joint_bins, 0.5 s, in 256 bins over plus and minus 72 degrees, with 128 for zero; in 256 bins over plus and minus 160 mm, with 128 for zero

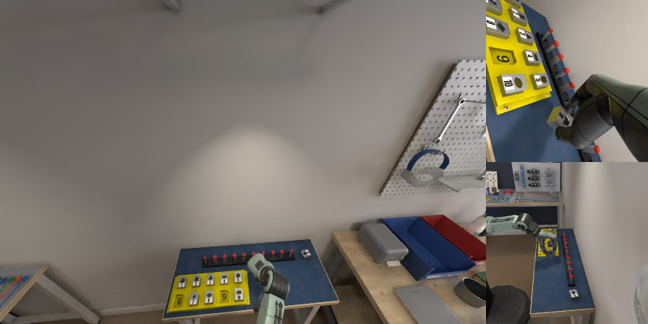R joints 26 -9 116 23 -73 -63, 492 -119 63, 16 -26 -95, 86 51 0, 18, tips 20 31 148, 20 82 150, 8 54 76, -13 52 67. Torso joints 788. Base. Head -5 31. Camera 120 -7 921, 85 -7 -52, -8 -100 0

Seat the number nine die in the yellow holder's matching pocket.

124 127 129 143 113 102 6 128 128 128 128 128 128 128 128 128 128 128 128 128 128 128 128 128 128
